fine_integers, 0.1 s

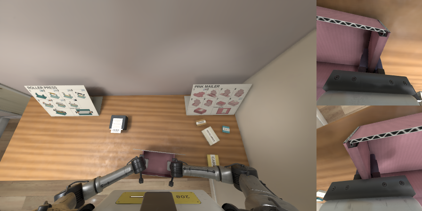R 95 -108 22, 0 0 -100, 10 99 0, 9. L 118 116 33, 0 1 -100, 10 99 1, 10. Base. Head 0 69. Camera 216 0 908, 36 0 -93, 0 -100 0
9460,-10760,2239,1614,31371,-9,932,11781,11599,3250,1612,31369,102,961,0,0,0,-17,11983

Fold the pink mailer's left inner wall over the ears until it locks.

9421,-10811,1426,1640,31389,65,837,11637,11515,1438,1590,31372,-47,671,0,-1,1,-10,11981
